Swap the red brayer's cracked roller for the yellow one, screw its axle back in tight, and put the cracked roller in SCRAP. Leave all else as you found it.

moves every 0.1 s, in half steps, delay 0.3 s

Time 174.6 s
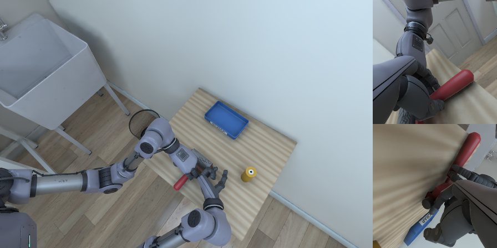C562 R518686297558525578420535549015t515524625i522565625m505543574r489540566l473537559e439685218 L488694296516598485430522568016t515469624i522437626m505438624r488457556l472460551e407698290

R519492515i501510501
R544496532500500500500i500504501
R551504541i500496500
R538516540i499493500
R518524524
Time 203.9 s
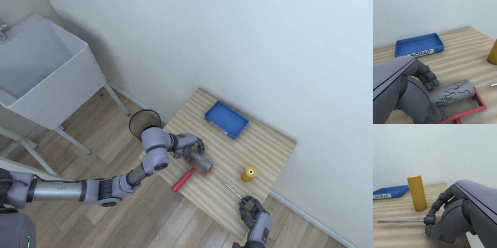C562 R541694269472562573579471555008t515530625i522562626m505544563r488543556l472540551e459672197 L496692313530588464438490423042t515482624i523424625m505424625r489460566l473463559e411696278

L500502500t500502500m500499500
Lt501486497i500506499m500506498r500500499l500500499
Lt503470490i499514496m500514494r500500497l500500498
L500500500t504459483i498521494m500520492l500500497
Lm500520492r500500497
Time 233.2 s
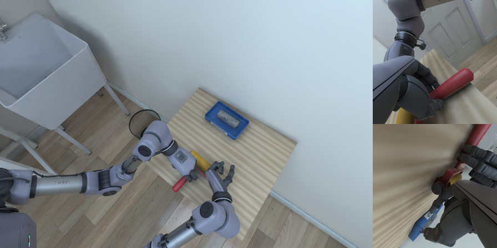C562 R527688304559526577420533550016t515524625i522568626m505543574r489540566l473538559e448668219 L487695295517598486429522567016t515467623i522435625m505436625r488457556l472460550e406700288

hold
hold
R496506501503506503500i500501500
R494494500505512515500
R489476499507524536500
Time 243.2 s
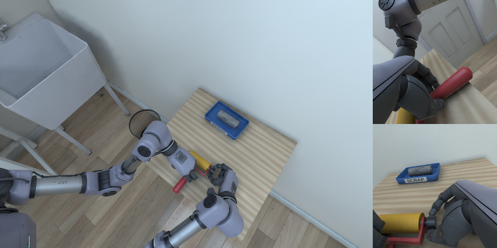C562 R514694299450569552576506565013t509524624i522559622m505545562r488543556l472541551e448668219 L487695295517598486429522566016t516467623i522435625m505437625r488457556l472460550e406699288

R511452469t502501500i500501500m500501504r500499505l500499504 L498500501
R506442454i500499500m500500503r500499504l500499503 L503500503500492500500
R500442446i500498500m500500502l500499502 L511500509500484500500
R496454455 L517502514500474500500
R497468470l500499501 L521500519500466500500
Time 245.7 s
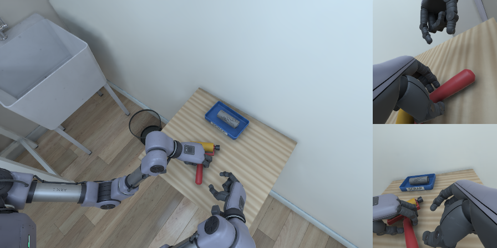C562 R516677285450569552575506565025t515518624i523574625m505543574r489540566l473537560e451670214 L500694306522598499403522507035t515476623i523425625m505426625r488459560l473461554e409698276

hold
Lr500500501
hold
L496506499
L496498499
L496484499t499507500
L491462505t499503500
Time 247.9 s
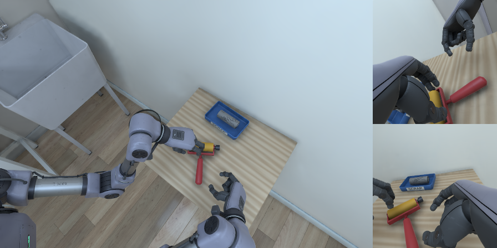C562 R515677285450569552575506565025t515518624i523574625m505543574r489540566l473537560e451670214 L492675312522598499403522507042t515482625i523425625m505424625r489460566l473462559e413692285

hold
hold
hold
hold
hold
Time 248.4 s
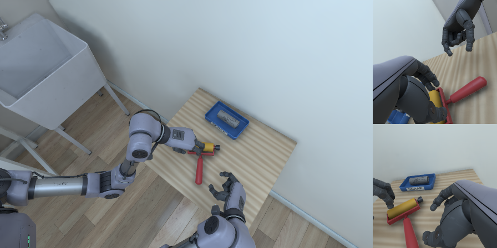C562 R515677285450569552575506565025t515518624i523574625m505543574r489540566l473537560e451670214 L492675312522598499403522507042t515482625i523425625m505424625r489460566l473462559e413692285

done
